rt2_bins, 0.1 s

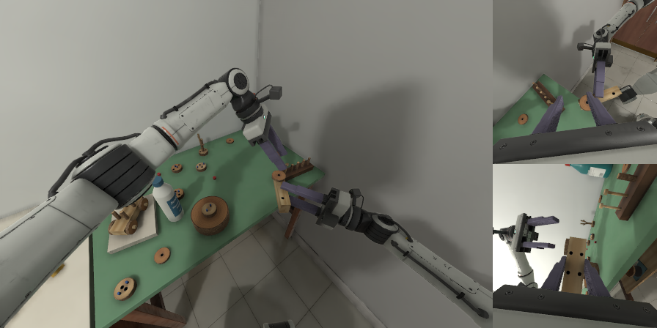R 458 -157 846, 55 84 0, 0 0 -100, 43. L 530 -159 920, -16 -55 -82, -96 29 -1, 58. Base. Head -6 43. Camera 153 -8 1263, 73 -7 -68, -10 -100 0

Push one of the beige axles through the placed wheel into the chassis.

0 128 128 128 128 128 128 190 137 125 125 126 128 143 163 128 128 128 128 128
